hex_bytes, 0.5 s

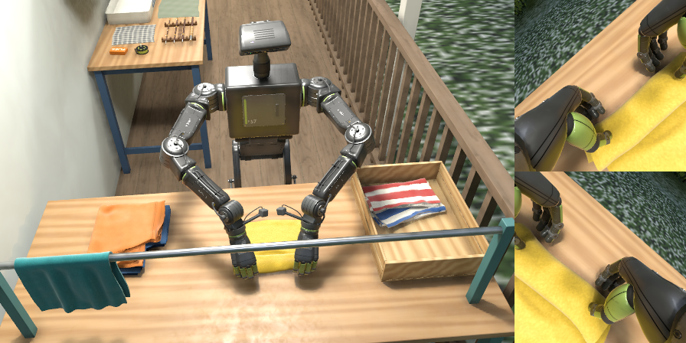R -57 1283 967, 9 98 19, 25 16 -95, 32, tips 15 23 124, 21 70 126, 4 70 125, -12 71 121, -28 73 109. L 99 1282 977, -11 98 17, 14 -16 98, 32, tips 15 -24 124, 21 -70 125, 4 -70 125, -12 -71 122, -27 -73 109. Base. Camera 2119, -2 66 75, 100 3 0

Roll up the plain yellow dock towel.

7E281892F7EC7F581AAAF8008008008008008008008008008008008008008008007F17F0924800800800AB9800800800800800800800800800800800800800800800800800800
